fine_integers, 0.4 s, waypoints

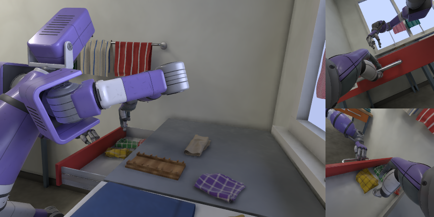R 455 -2 839, 0 0 -100, 47 88 0, 25, tips 15 18 124, 15 73 125, 6 43 74, -10 40 65. L 404 178 697, 5 -79 -62, -26 58 -77, 0, tips 14 -45 123, 21 -55 125, 4 -51 123, -12 -48 120. Base. Camera -189 -773 1157, 76 62 -21, 64 -76 6
45458,-231,83946,7544,30473,36,2531,1527,1779,12406,1528,7312,12506,607,4310,7350,-992,4044,6491,40360,17771,69710,4045,-27356,13419,0,1410,-4525,12267,2122,-5519,12477,368,-5092,12322,-1173,-4830,12036,0,0,0

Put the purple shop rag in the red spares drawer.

44518,-7840,87160,10601,29577,35,3130,1531,1475,12427,1494,7789,12532,610,4321,7454,-993,4039,6597,40328,17806,69852,4019,-27377,13407,0,1586,-6115,11569,2044,-4649,12209,423,-4901,12277,-1169,-4812,12027,11,4,-1
